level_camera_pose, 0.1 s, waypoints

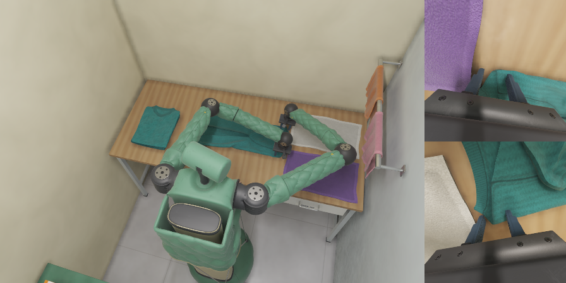R 337 1862 1269, -8 100 3, -96 -9 27, 45. L 275 1862 1049, -8 100 3, -96 -8 28, 48. Base. Camera 2698, -8 84 54, 100 10 0
R584966567492600503404491527045 L569966512492600503404492528048 B500500500

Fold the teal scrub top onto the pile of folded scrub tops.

R584966567492600502404492528045
